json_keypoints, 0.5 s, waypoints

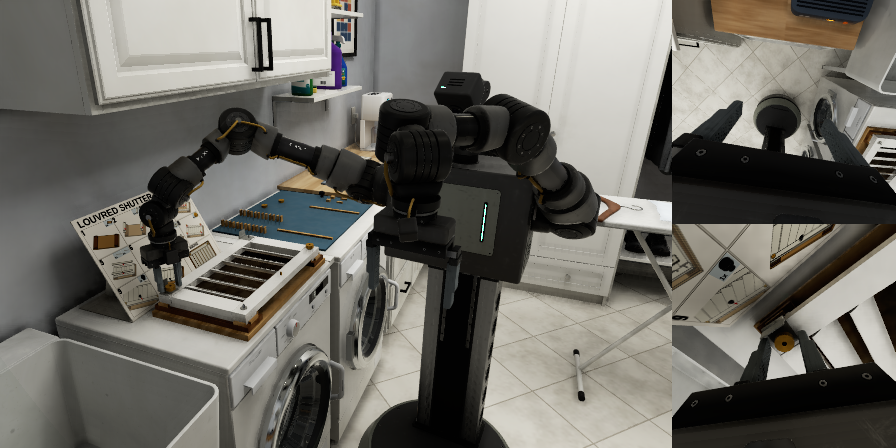R 455 -658 83, 0 0 -100, -95 31 0, 39. L 606 60 336, 0 0 -100, 0 -100 0, 110. Base. Camera 1216 261 692, -82 -44 -37, -48 88 0
{"right": {"points": [455.2, -657.9, 203.4, 483.4, -667.1, 83.5, 427.6, -648.7, 83.4]}, "left": {"points": [605.8, 60.1, 455.8, 605.8, -4.9, 335.8, 605.8, 125.1, 335.8]}, "base": [0.0, 0.0, 0.000]}

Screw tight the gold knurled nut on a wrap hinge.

{"right": {"points": [455.2, -657.6, 203.5, 474.1, -643.7, 83.6, 436.6, -671.5, 83.5]}, "left": {"points": [605.8, 59.7, 455.8, 605.8, -5.2, 335.8, 605.8, 124.8, 335.9]}, "base": [0.1, 0.0, 0.000]}
